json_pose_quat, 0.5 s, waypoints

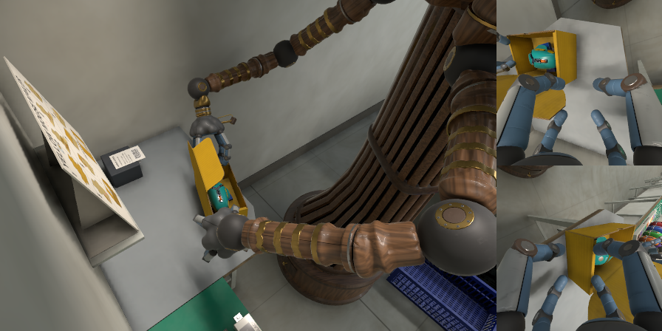R 657 -35 876, -14 67 -73, 59 64 48, 76, tips 0 -48 179, 48 0 179, 0 48 179, -47 0 179. L 663 302 932, 9 -49 -86, -82 46 -35, 76, tips 0 47 179, 48 0 179, 0 -48 179, -48 0 179. Base. Camera 700 798 1808, -14 -65 -75, -99 14 6
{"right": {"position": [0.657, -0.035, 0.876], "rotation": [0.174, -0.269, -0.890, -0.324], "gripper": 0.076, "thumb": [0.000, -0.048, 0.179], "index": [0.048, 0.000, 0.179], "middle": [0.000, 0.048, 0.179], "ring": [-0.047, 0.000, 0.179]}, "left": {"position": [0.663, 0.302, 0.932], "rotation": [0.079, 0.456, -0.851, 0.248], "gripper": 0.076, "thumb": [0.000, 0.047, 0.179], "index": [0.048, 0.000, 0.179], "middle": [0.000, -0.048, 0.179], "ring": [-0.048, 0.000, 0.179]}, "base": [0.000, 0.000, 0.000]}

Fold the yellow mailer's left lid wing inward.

{"right": {"position": [0.655, -0.035, 0.869], "rotation": [0.171, -0.271, -0.893, -0.315], "gripper": 0.061, "index": [0.043, -0.006, 0.177], "middle": [-0.006, 0.042, 0.178], "ring": [-0.048, 0.000, 0.179]}, "left": {"position": [0.610, 0.270, 0.934], "rotation": [0.077, 0.457, -0.851, 0.249], "middle": [0.000, -0.049, 0.179]}}
